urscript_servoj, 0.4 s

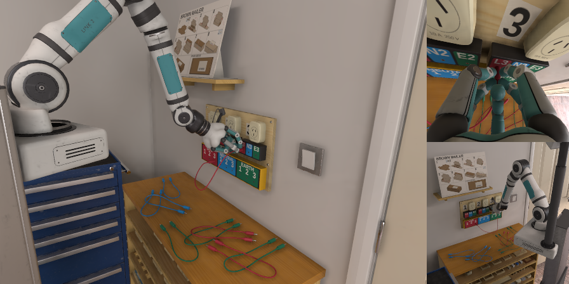R joints 16 36 125 -152 37 -68, 619 -234 302, 66 -48 -57, -75 -50 -44, 16, tips 0 -18 147, 17 -6 147, 3 9 142, 12 -17 94, -10 -1 142. Torso joints 942. Camera -250 -697 593, 81 53 -26, 55 -84 2
servoj([0.2823, 0.6242, 2.1755, -2.6593, 0.6476, -1.1924])
rq_move(229)
set_thumb([0.000, -0.018, 0.147])
set_index([0.017, -0.006, 0.147])
set_middle([0.003, 0.009, 0.142])
set_ring([0.012, -0.017, 0.094])
set_little([-0.010, -0.001, 0.142])
set_torso([0.942])

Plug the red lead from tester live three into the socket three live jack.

servoj([0.2806, 0.6223, 2.1936, -2.6762, 0.6737, -1.1738])
rq_move(228)
set_index([0.018, -0.006, 0.147])
set_middle([-0.007, -0.006, 0.131])
set_little([0.006, 0.005, 0.131])
